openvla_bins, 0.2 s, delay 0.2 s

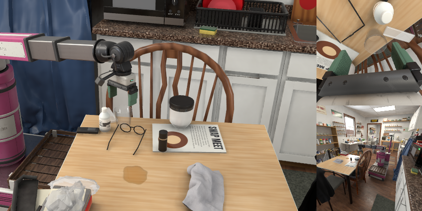R -138 -30 1457, -3 89 46, -78 -31 55, 94. Camera 1533, 3 -89 -46

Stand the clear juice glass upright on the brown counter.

128 129 132 128 128 128 255
